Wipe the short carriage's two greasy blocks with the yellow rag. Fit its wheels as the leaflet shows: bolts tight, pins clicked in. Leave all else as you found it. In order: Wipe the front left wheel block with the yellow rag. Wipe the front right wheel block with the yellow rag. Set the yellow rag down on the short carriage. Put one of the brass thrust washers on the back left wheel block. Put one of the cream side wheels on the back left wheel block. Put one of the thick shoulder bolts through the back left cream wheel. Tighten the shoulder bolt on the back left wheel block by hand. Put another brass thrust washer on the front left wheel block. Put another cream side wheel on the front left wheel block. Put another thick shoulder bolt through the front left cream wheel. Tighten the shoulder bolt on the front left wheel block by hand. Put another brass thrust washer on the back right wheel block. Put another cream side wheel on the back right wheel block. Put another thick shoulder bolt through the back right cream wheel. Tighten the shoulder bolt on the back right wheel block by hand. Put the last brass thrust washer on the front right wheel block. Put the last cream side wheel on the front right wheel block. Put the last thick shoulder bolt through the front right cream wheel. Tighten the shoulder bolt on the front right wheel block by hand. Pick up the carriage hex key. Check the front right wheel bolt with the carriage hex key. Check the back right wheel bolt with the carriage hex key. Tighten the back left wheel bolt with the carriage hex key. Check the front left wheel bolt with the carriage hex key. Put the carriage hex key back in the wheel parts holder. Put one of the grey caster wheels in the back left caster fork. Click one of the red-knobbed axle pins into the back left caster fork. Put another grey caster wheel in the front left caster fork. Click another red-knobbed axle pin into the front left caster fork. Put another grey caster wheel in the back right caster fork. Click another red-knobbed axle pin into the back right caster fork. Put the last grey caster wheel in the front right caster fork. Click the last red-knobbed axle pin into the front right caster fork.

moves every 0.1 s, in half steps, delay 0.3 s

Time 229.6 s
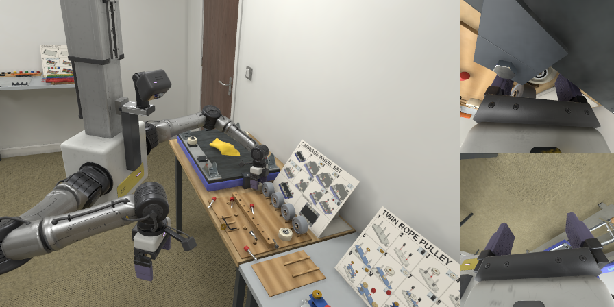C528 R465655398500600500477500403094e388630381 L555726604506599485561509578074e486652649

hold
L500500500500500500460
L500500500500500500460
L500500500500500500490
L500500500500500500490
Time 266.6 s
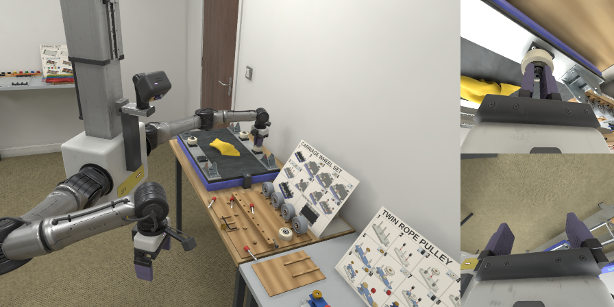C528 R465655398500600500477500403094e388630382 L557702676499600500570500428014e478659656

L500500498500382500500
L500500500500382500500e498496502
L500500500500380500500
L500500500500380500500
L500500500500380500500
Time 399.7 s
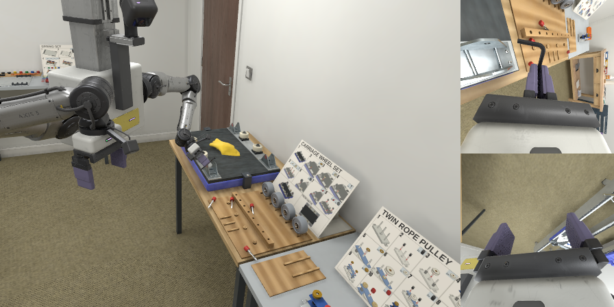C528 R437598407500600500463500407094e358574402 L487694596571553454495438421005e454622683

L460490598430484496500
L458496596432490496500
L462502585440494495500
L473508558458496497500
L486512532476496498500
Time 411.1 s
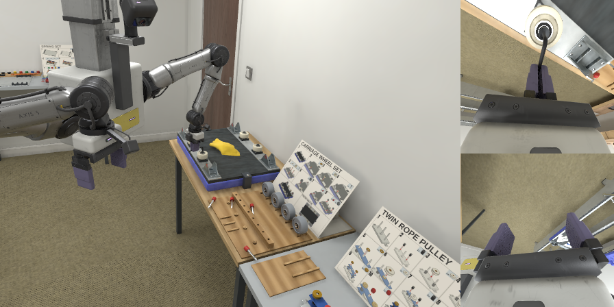C528 R437598407500600500463500407094e358574402 L467695633500600499567499426004e490572651

hold
L497500506502508500500
hold
hold
L495500507502512500500
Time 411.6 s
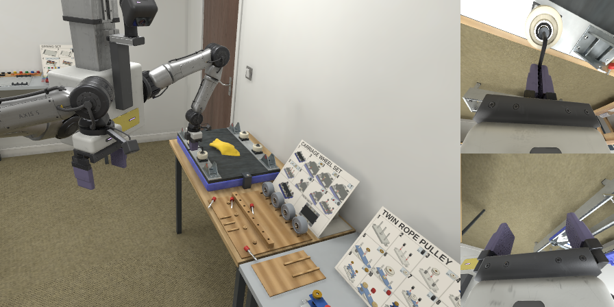C528 R437598407500600500463500407094e358574402 L466695635500600499554500416004e490572650

L494500511502520500500
hold
hold
hold
L497500508500510500500
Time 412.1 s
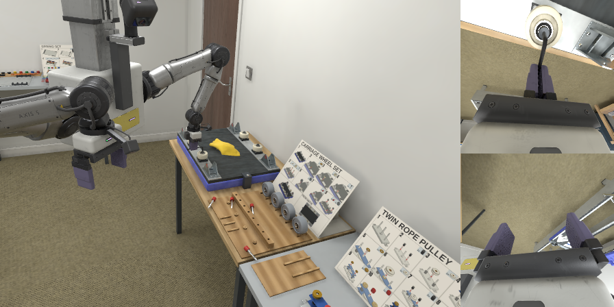C528 R437598407500600500463500407094e358573402 L465695636500600499547500412004e491572650

L494500509500516500500
hold
hold
L497500504504496501500
L500500498504484501500
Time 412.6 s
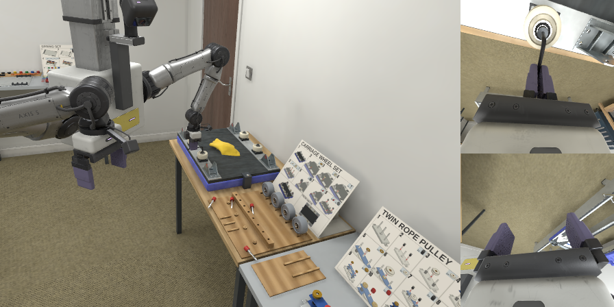C528 R437598406500600500462500407094e358573402 L465695636500600499543499410005e490572650

L503500494502478500500
L506500491500474500500
L503500492500482500500
hold
hold
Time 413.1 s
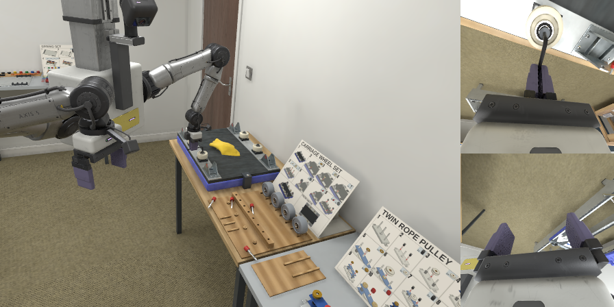C528 R437598407500600500463500407094e358574402 L466695635500600500554500416004e491572650

L500496500
L500490500500498500500
L504482503500494498500
L509476506501486496500
L524480514502466490500e477472512
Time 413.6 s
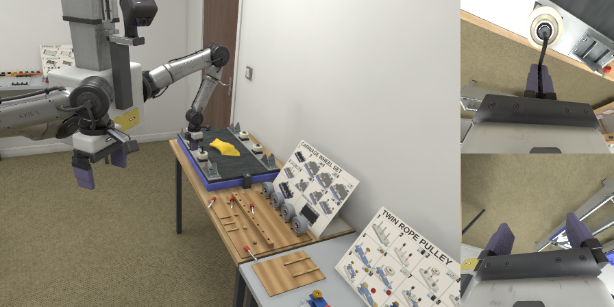C528 R437598407500600500463500407094e358574402 L466695635500600500558500419004e490572650

L541488522503444484500
L552494530502428480500
L555496532500420480500
L557498535496418479500
L559498533494418479500
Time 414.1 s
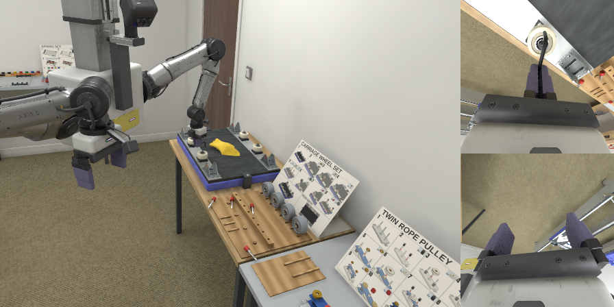C528 R437598407500600500463500407094e358574402 L473690638508600503581495442004e485566653

L557498533490418478500
L557498533487420479500e460512542
L555498532485420481500e465514534
L557496533483420481500e466516532
L557498533481420482500e468520531
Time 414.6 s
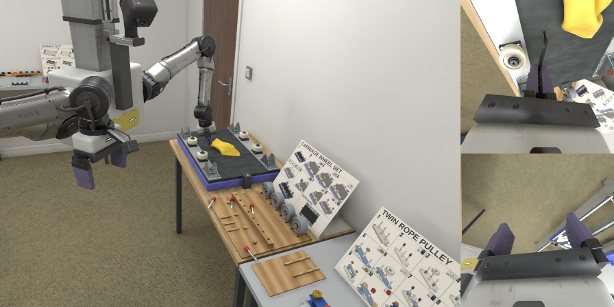C528 R437598407500600500463500407094e358574402 L488689647523597509596476515004e473566666

L555498534478420484500e473520528
L555498532477420484500e478520522
L555496532476420486500
L555498532476422488500
L557498533474422489500
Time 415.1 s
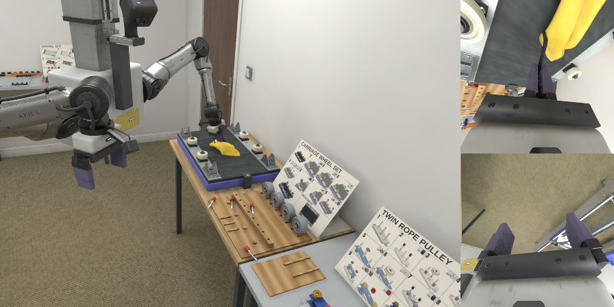C528 R437598407500600500463500407094e358574402 L502689656530595512559472575004e464571675

L555498532473420491500
L553498532473420493500
L553500532474420495500
L553504532474420497500
L554504530476420500500
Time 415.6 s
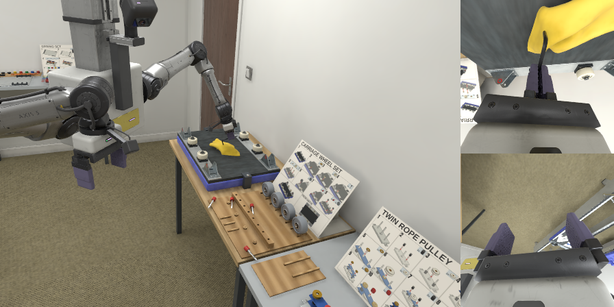C528 R437598407500600500463500407094e358574402 L518688665530595513480493598004e461578679

L554504530475420502500
L553504532477420502500
L551504532479420504500
L549506531480418509500
L549506531482418511500
